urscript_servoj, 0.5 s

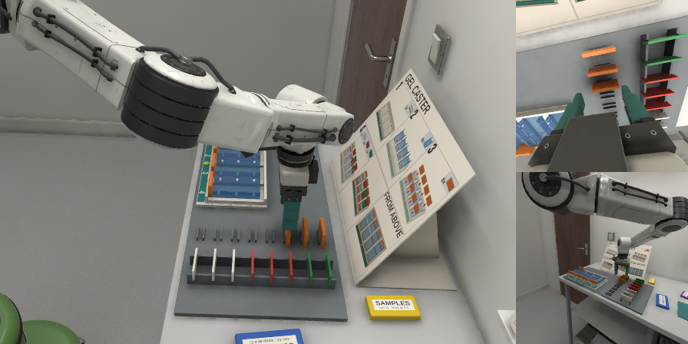R joints 50 85 -113 95 -98 68 -132, 777 -16 76, 0 0 -100, -1 -100 0, 70. Torso joints 556. Base. Camera 686 -802 707, 3 82 -57, 100 0 5
servoj([0.8657, 1.4820, -1.9725, 1.6558, -1.7024, 1.1832, -2.3005])
rq_move(65)
set_torso([0.556])
set_base([0.000, 0.000, 0.0000])

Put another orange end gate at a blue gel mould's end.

servoj([0.8726, 1.4628, -1.9913, 1.6306, -1.7173, 1.1649, -2.3221])
